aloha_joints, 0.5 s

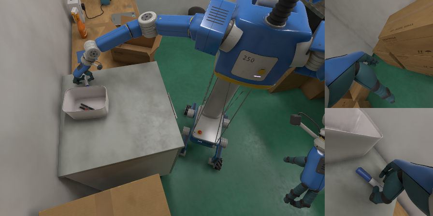R joints -24 75 15 54 86 -39 -3, 297 -849 916, 0 0 -100, 70 -71 0, 18, tips 17 23 107, 17 70 108, 7 43 74. L joints 75 49 -43 105 58 -98 60, 603 100 1208, 0 0 -100, -100 0 0, 96, tips 15 12 123, 21 -106 124, 4 -106 125. Torso joints 682. Base. Camera 795 -248 1731, -50 -12 -86, -30 95 4
[1.304, 0.851, -0.750, 1.826, 1.014, -1.715, 1.044, 1.00, 0.015, 0.012, 0.123, 0.021, -0.106, 0.124, 0.004, -0.106, 0.125, -0.414, 1.314, 0.262, 0.939, 1.509, -0.686, -0.050, 0.19, 0.017, 0.023, 0.107, 0.017, 0.070, 0.108, 0.007, 0.043, 0.074, 0.682, 0.000, 0.000, 0.000]

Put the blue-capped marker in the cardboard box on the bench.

[1.305, 0.850, -0.750, 1.826, 1.014, -1.715, 1.044, 1.00, 0.015, 0.012, 0.123, 0.021, -0.106, 0.124, 0.004, -0.106, 0.125, -0.351, 1.277, 0.226, 0.889, 1.495, -0.671, -0.089, 0.19, 0.017, 0.023, 0.107, 0.017, 0.070, 0.108, 0.007, 0.043, 0.074, 0.682, 0.000, 0.000, 0.000]
